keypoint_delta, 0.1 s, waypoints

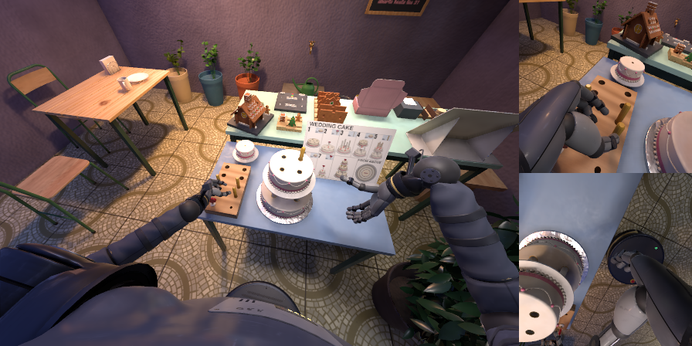R 273 480 288, -80 48 36, 40 88 -27, 96, tips 15 -28 114, 21 121 114, 4 122 116, -13 122 112, -29 118 91. L -147 644 423, 67 65 36, 48 0 -88, 20, tips 15 -22 124, 15 -71 126, 6 -43 74, -10 -40 66, -21 -39 59. Base. Head 13 52. Camera 784, 0 78 62, 100 0 0

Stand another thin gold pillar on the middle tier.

R502501502498499497498499498t500500500i500499500m500500500r500500500 L515515510495500508505500492t501492499i501508499m500500497r500500497l500499498 B500500500 E497501
